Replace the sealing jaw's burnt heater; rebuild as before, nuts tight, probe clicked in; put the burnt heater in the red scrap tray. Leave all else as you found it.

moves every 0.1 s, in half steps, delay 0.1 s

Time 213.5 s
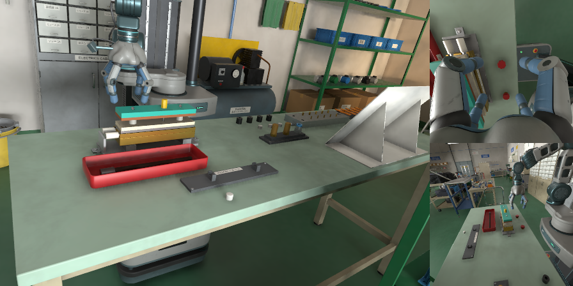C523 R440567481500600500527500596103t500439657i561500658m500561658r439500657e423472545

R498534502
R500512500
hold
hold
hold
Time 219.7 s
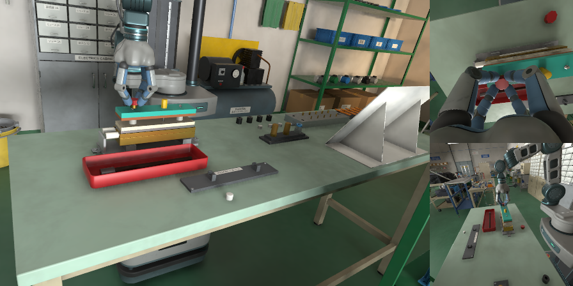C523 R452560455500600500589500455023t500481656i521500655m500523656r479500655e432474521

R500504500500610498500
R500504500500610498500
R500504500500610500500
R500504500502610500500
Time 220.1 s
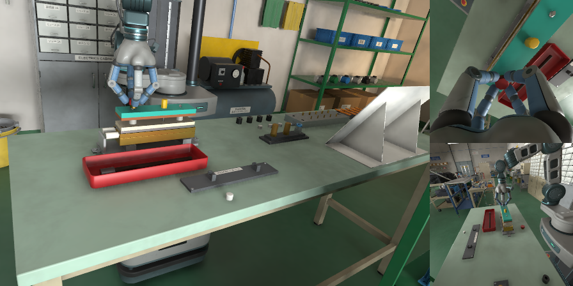C523 R452560455500600499531499405023t500481656i521500655m500523656r479500655e432474521

R500504500500610500500
R500504500500610500500
R500504500500610500500
R500504500500612500500e498502500
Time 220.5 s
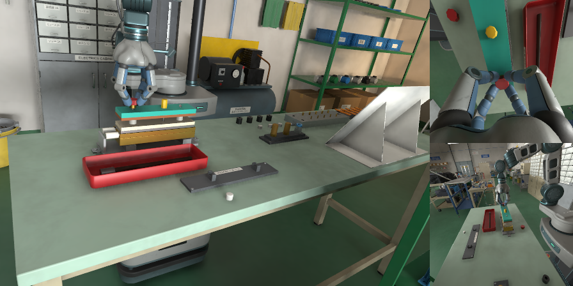C523 R452560455500600500455500411023t500481656i521500655m500523656r479500655e433473521

R500502498498612500500i486499493
R498500498500610498500
R498500498500610498500
R498500500500610500500
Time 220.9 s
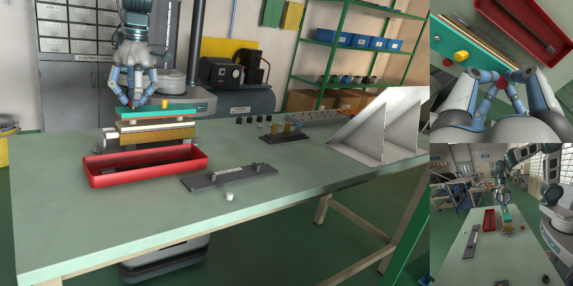C523 R452560455500600500405500469023t500481656i521500655m500523656r478500655e433473521

R498500500500610500500
R500498500500610500500
R500498502500610500500e500500500
R500498502500608500500
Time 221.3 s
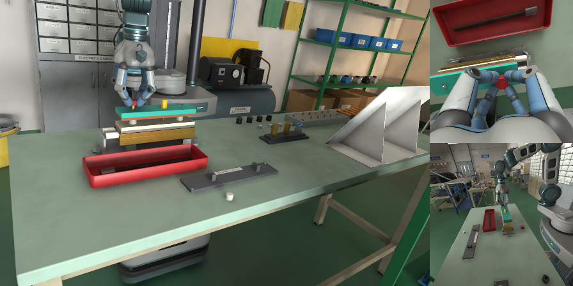C523 R452560455500600500411500546023t500481656i521500655m500523656r478500655e435473521

R500496502500602500500r514499494
R500496502500566500500
R501496504500526500500
hold
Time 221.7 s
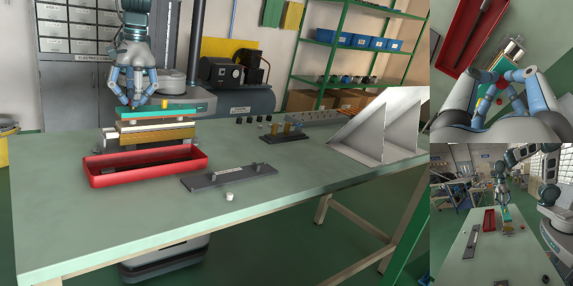C523 R452560455500600500459500591023t500481656i521500655m500523656r478500656e435473521

hold
R500498502500500500500
hold
hold
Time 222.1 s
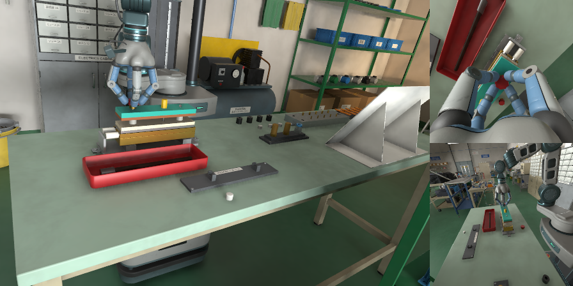C523 R452560455500600500462500592023t500481656i521500655m500523656r479500656e435473521

hold
R500500500500500500500
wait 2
Rt500516491i486499493m500480489r513499493
Rt500515492i487499494m500481490r513499494
R500498502500498500500t500507497i494500498m500490496r506500498
R501498504500496500500t500499500i501500500m500501500r499500500
R501498504500468500500t500498500i502500500m500502500r498500500
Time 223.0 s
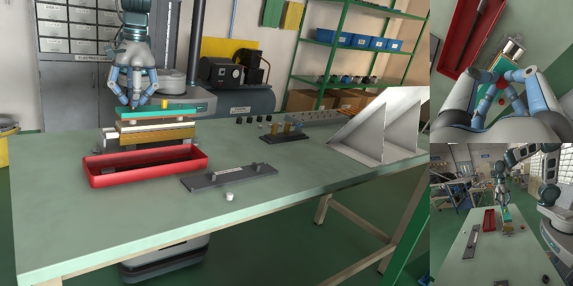C523 R452560455500600500461500592024t500480656i522500656m500523656r478500656e435473521

R502498502500424500500t500496500i504500500m500504500r496500500
R500498502500394500500m500504500r496500500
R500500500500384500500i503500500m500503500r498500500
R500500500500382500500t500496500i501500500m500501500r499500500
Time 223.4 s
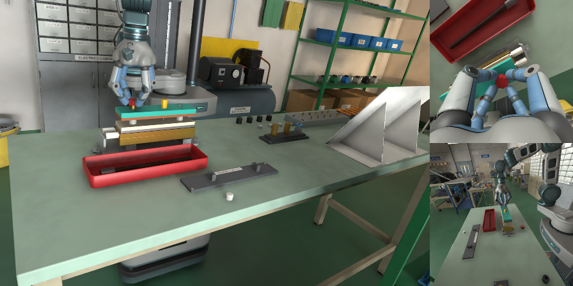C523 R452560455500600500418500558032t500476657i526500656m500527656r474500656e435473522

R500500500500382500500i501500500r499500500
R500500500500384500500t500496501i502500501m500501501r498500501
R500500500500384500500r497500501
R500500500500382500500i502500501
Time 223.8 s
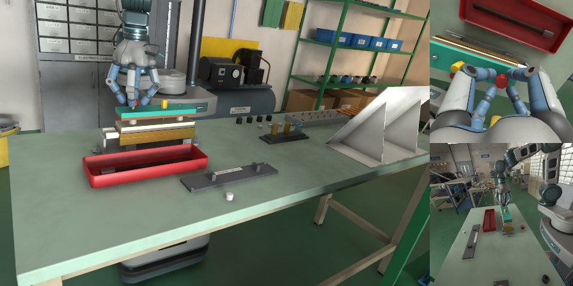C523 R452560455500600500403500477037t500472657i527500656m500528657r473500656e434473521

R500500500500382500500t500499500
R500500500500384500500e490506497
R500500498500384500500
R500500500500384500500
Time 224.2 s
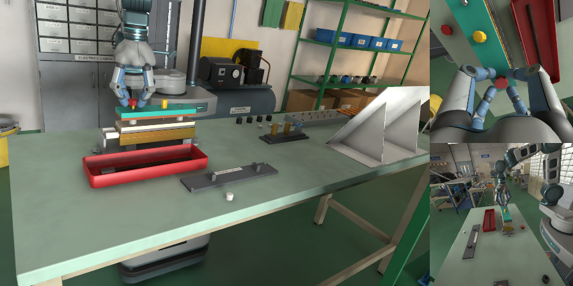C523 R452560455500600500452500412039t500471657i528500657m500529657r471500657e433473521

R502500500500382500500
R502500500500382500500
R500498500500384500500
R500500500500384500500
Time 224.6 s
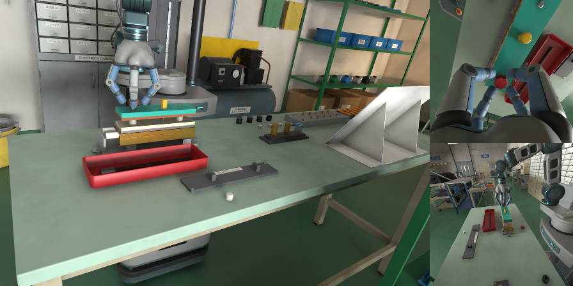C523 R452560455500600500534500406039t500471657i528500657m500529657r471500657e432474521

R500500500500384502500
R500500500500384502500
R500500500500382500500
R500500500502382500500
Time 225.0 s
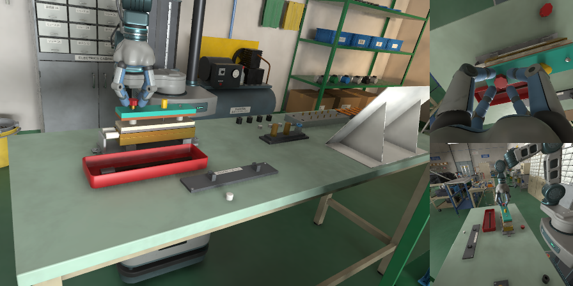C523 R452560455500600500593500463039t500471657i528500657m500529657r471500657e432474521

R500500500500384500500
R500500500500384500500
R500500500500384500500
R500500500500382500500e494506501
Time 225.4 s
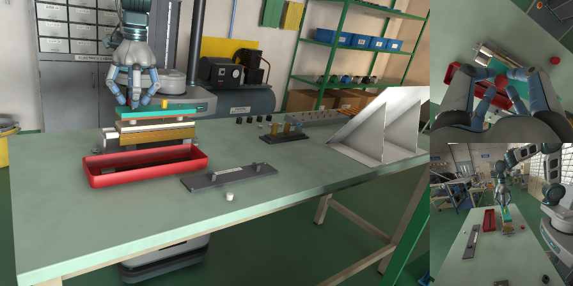C523 R452560455500600500590500544039t500471657i528500657m500529657r471500657e432474521

R500500500500382500500
R500500502500384500500
R502500500498384500500
R500500500498412500500
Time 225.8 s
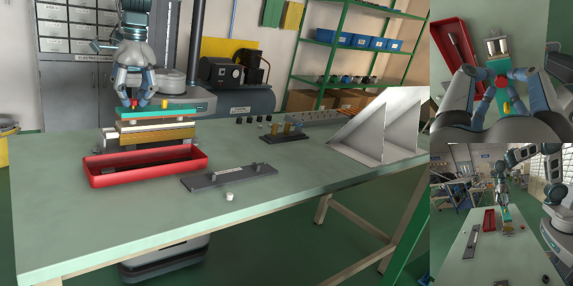C523 R452560455500600501526500596039t500471657i528500657m500529657r471500657e431475521

R498500500500458500500
R500500500
R502500500500500500500
hold
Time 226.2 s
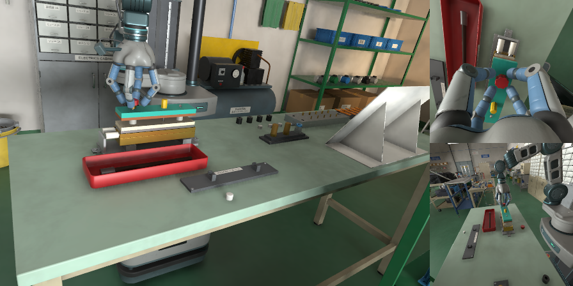C523 R452560455500600500497500600039t500471657i528500657m500529657r471500657e431475521

Rt500507500i494500500m500493500r506500500
Rt500501499i498500499m500497499r502500499
Rt500506497i490500496m500490496r509500496
Rt500505500i496500500m500495500r504500500
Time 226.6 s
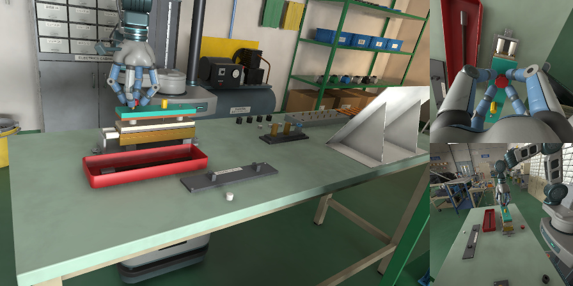C523 R452560455500600500497500600032t500474657i525500657m500525657r474500657e431475521

R500500500500512500500t500502501i503500501m500497501r502500501
R500500498500552500500t500495502m500504502r496500503
R500502500500592500500t500502498i493500497m500494497r504500498
R500500500500612500500t500509495i484500493m500485492r513500493
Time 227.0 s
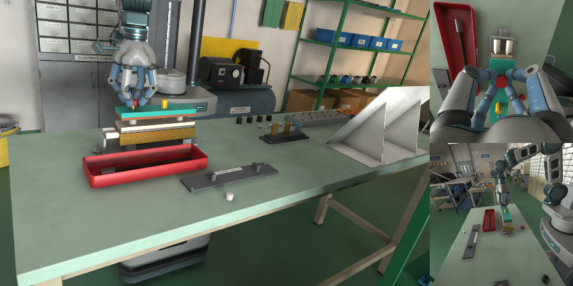C523 R452560455500600500522500598031t500474657i526500657m500524658r476500657e431475521

R500500500500616500500t500516493i476500489m500477488r522500489
R500498498500616500500r519500490
R500498500500616500500t500512495e498504500
R500498500500618500500r518500491
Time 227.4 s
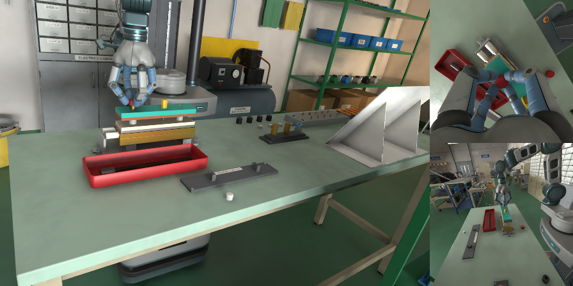C523 R452561455500600500587500550024t500478656i522500656m500521656r479500655e432474521

R500498500500618500500m500480490
R500498500500618500500
R500498500500616500500
R500498500500616500500
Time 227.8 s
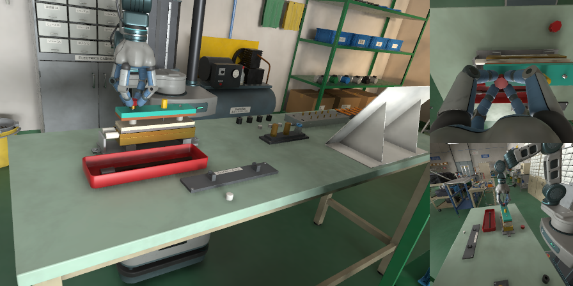C523 R452561455500600500595500468024t500478656i522500656m500520656r479500656e432474521

R502498500500618500500
R502498502500618500500
R502498502500616500500
R502498502500616500500e496502499
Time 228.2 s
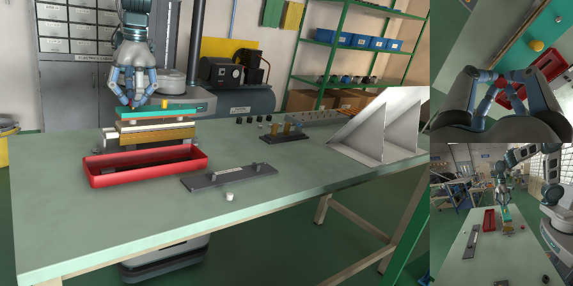C523 R452561455500600500539500408024t500478656i521500656m500520656r479500656e433474521

R502498502500616500500
R502498502500616500500
R502498500500618500500
R502498500500618500500
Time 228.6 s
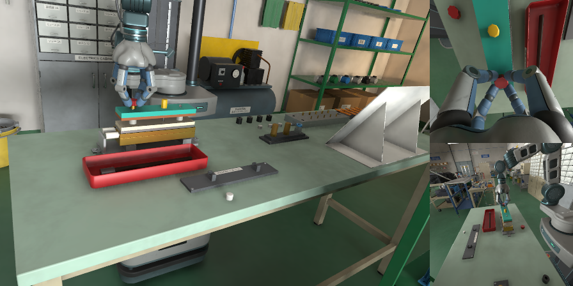C523 R452561455499600500458500409024t500478656i521500656m500521656r479500656e433474521

R502498500498616500500
R504498501498616500500
R504498501500616500500
R502498500500616498500
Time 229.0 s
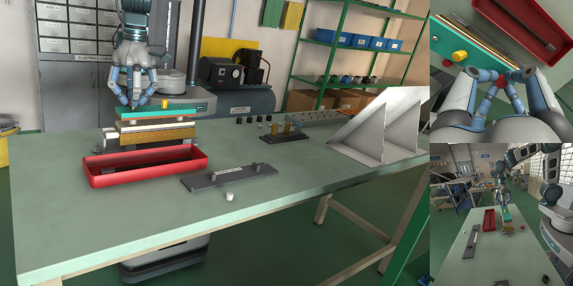C523 R451561455500600500404500472024t500478656i521500656m500521656r479500656e434473521

R502498500500616500500e500500500
R504498501500618500500
R502498498500618500500
R502498498500616500500
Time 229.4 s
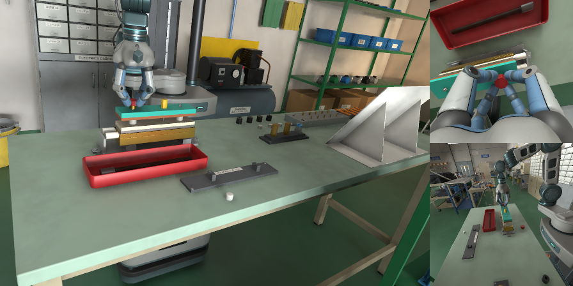C523 R452561455500600500415500553024t500478656i522500656m500521656r479500656e434473521

R502498498500606500500
R502498498498566500500
hold
R502498498500504500500
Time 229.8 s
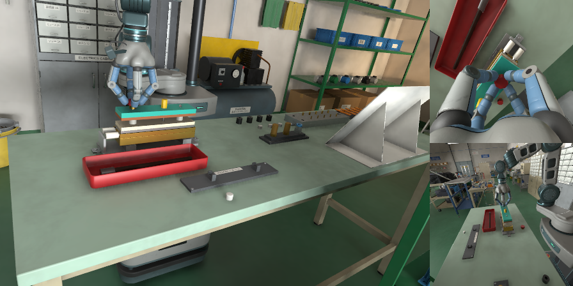C523 R452561455500600500460500592024t500478656i522500656m500521656r479500656e435472521

hold
hold
R500500500500500500500
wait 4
R502498500500498500500t500506498i489501495m499488495r510501496
R502498498500490500500t500501500i499500500m500499500r501500500
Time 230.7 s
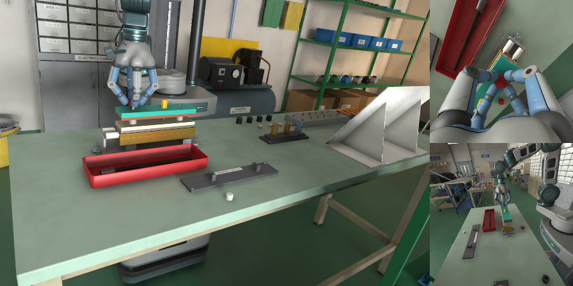C523 R452561455500600500461500592024t500478656i522500656m500521656r479500656e436472521

R502498498500452500500t500498500i502500500m500502500r498500500
R502500498498410500500t500496500i504500500m500504500r496500500
R500500500500388500500t500496499i504500499m500504499r496500499
R500500500500384500500t500497500
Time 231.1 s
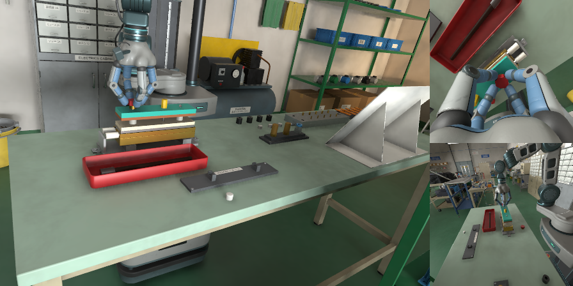C523 R452560455500600500433500575029t500476656i525500657m500524657r477500656e435473521

R500500500500382500500t500498500i502500500m500503500r497500500
R500500500500382500500t500498501i502500501m500504501r497500501
R500500500500382500500t500497501i503500501r497500501
R500500500500384500500r497500501
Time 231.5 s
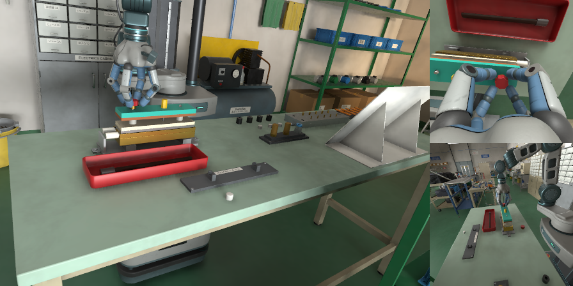C523 R452560455500600500400500500036t500473656i527500656m500527657r473500656e435473521

R500500500500384500500t500498501i502500501m500502500
R500500500502384500500r498500501e490504497
R500500500502382500500m500501500
R498500502500382500500
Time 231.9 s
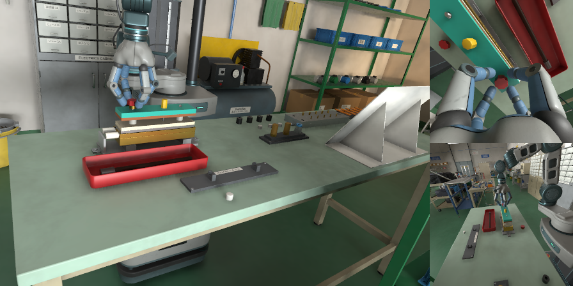C523 R452560455500600500433500425041t500470657i530500657m500530657r471500657e434473521

R500500500500384500500
R502500500500384500500
R500500500500384500500
R500500500500384500500
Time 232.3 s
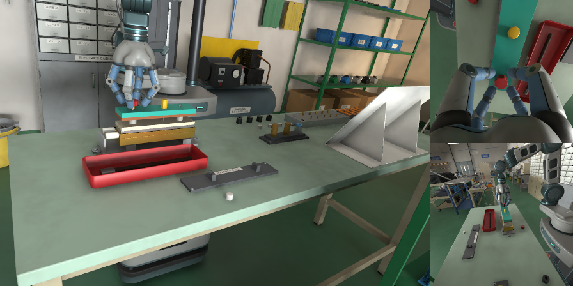C523 R452561455500600500511500401042t500470658i530500658m500530657r470500657e433473521

R500500500500382500500
R500500500500382500500
R500500500500384500500
R500498500500384500500
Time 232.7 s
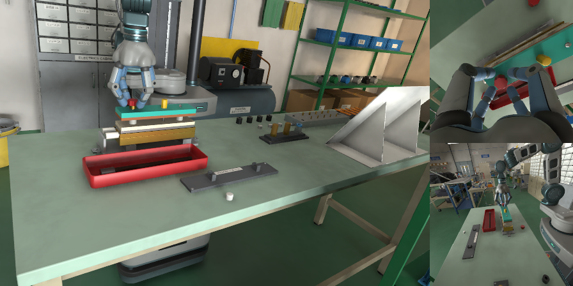C523 R452561455500600500582500443042t500470658i530500658m500530657r470500657e432474521

R500500498500384500500
R500500500500382500500
R502500500500382502500e496506499
R502500500500384502500
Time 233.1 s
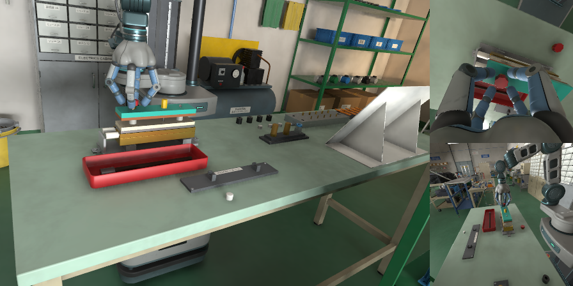C523 R452561455501600500597499523042t500470658i530500658m500530657r470500657e432474521

R500500502500384500500
R500500500500384500500
R498500500500384500500
R500498500500390500500
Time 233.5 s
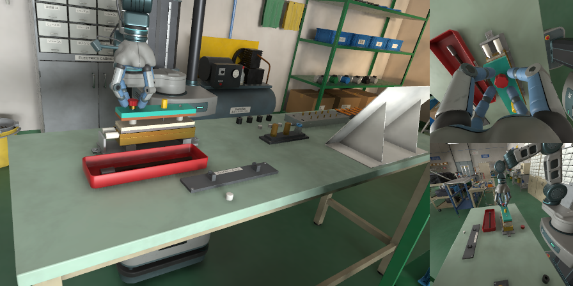C523 R452561455500600500548500588042t500470658i530500658m500530657r470500657e432474521

R500498500500430500500
R500500500500472500500
hold
hold
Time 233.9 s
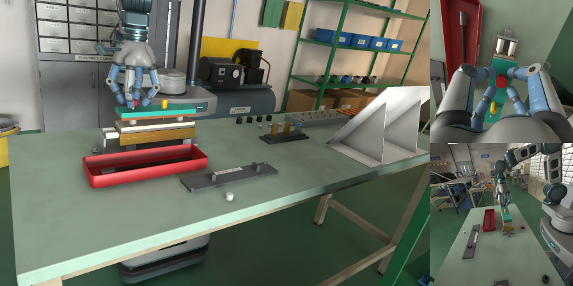C523 R452560455500600500497500600042t500470658i530500658m500530657r470500657e432474521

hold
Rt500512500i488500500m500489500r512500500
hold
Rt500502499i497500499m500497499r503500499
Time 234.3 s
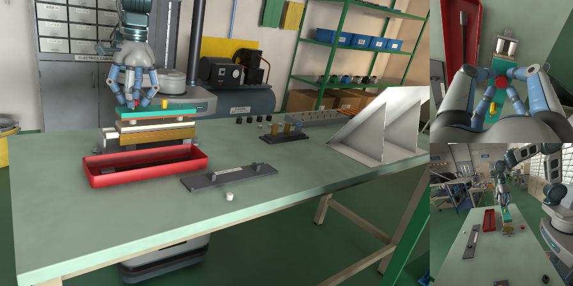C523 R452561455500600500497500600032t500475658i526500658m500526658r474500658e432474521

R500500500500508500500t500505497i490500495m500491496r508500496
R500500500500548500500t500510494i483500491m500485492r515500492
R500498500500590500500m500484493
R502498500500612500500i483500492m500485493r515500493
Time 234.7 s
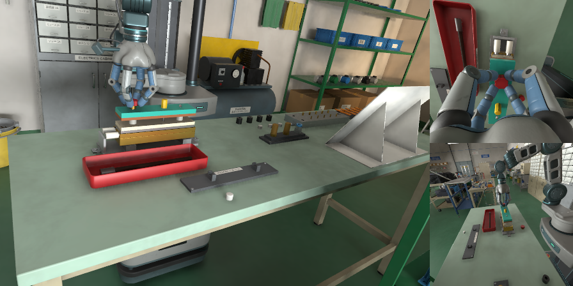C523 R452561455500600500520500598025t500478656i522500657m500522656r478500656e432474521

R502498500500616500500t500511495i481500491m500483492r517500492e498502502
R502498500500616500500t500513494i479500489m500481490r519500490
R500498500500616500500i478500489m500480490r520500490
R502498500500618500500i479500489
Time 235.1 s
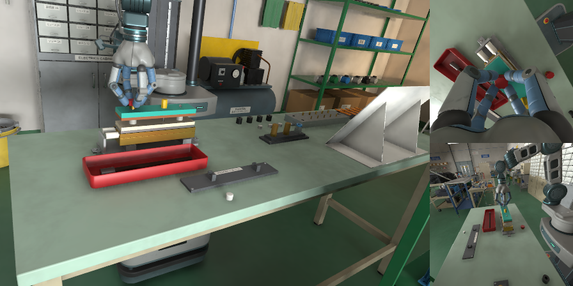C523 R452561455500600500586500552024t500478656i522500657m500521656r479500656e432475521

R502498500500618500500
R502498500500616500500
R502498500500616500500
R502498500500618500500
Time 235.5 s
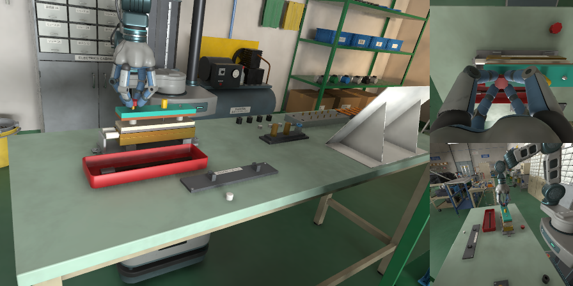C523 R452561455500600500596500471024t500478656i522500657m500521656r479500656e432474521

R502498500500618500500e498502500
R502498500500616500500
R502498500500616500500
R502498500500618500500
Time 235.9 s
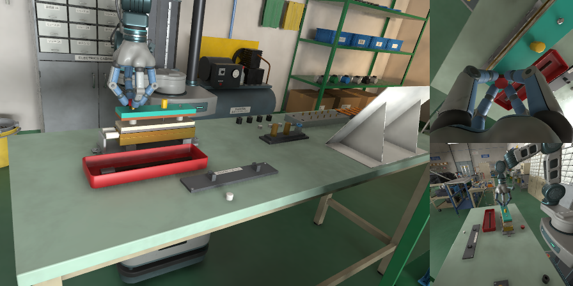C523 R452561455500600500541500409024t500478656i522500657m500521656r479500656e432474521

R502498500500618500500
R502498500500616500500
R502498500500616500500
R502498500500616500500
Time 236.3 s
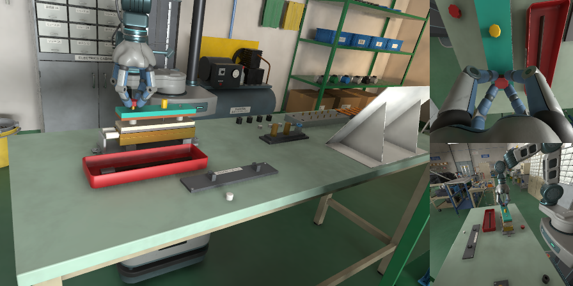C523 R452561455500600500460500409024t500478656i522500657m500521656r479500657e433473521

R502498500500618500500e498500502
R502498500500618500500
R502498500498616500500
R502498500498616500500
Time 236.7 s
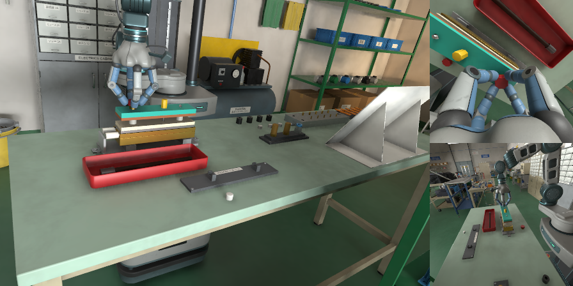C523 R452561455500600500405500469024t500479656i522500657m500521656r479500656e434473521

R502498500500618500500
R502498500500618500500
R502498500500616500500
R502498500500616500500e502500500
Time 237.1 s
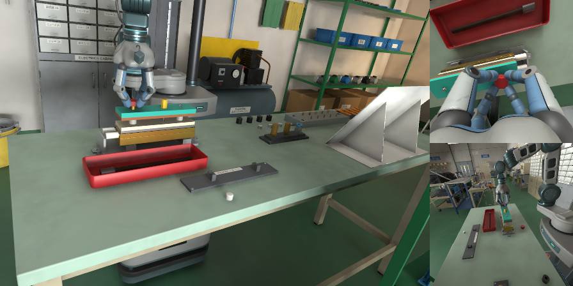C523 R452561455500600500414500551024t500479656i522500657m500521656r479500656e435473521

R502498500500610500500
R500498500500570500500
R502498500500528500500
hold
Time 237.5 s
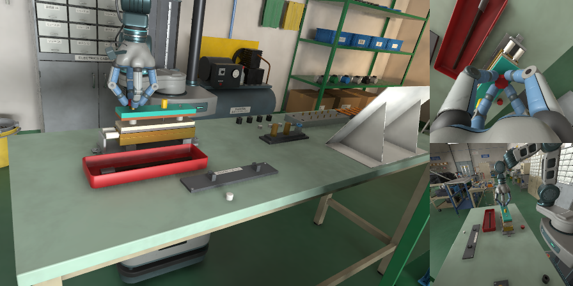C523 R452561455500600500460500591024t500479656i522500657m500521656r479500656e436472521

hold
Rt500510495i484500492m500485492r515500492
R500498500500492500500t500503499i494500498m500495498r505500498
R500498500500452500500t500499500i501500500m500501500r499500500
R500498500500410500500t500497500i503500500m500503500r497500500
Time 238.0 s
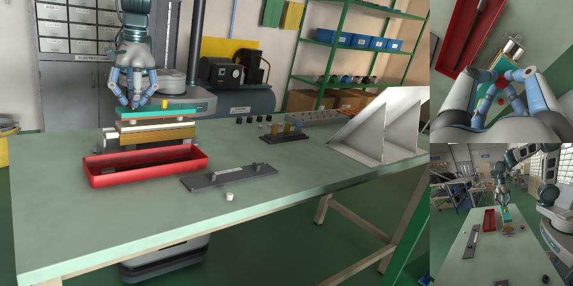C523 R452561455500600500459500591025t500478656i522500657m500522657r479500657e436472521

R500498500500388500500t500496500i504500500m500504500r496500500
R500500500500384500500t500496500
R500500500500382500500t500498500
R500500500500382500500t500498500i502500500m500502500r497500500
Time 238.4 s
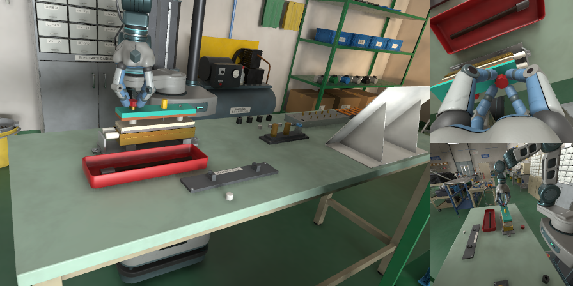C523 R452561455500600500409500541033t500474657i526500657m500526657r475500657e435473521

R500500500500384500500i502500500m500502500
R500500500500384498500t500498501r497500501e488504498
R500500500500382500500m500502501
R498500502500382500500i501500500
